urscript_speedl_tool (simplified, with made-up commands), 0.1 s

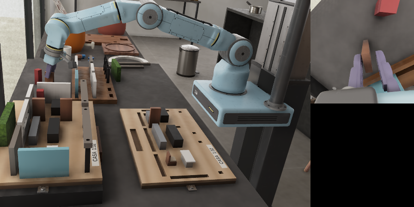R -367 438 1198, -24 97 5, 18 0 98, 22. Base. Camera 508, 4 40 92, 99 -11 0

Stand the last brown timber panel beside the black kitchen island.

speedl(in_tool([0.003, 0.009, 0.002, 0.00, 0.00, 0.00]), a=5)
rq_move(226)
set_base([0.000, 0.000, 0.00])
